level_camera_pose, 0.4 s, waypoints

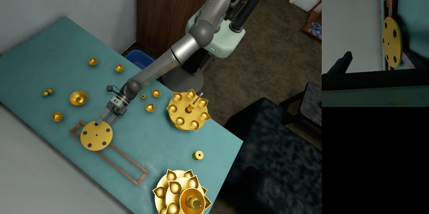R -149 741 220, -56 18 -81, 10 98 15, 110. Camera 808, 13 91 39, 99 -15 0
R463685305444518419510598515110

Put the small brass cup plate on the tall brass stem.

R462685304444518419510598515110
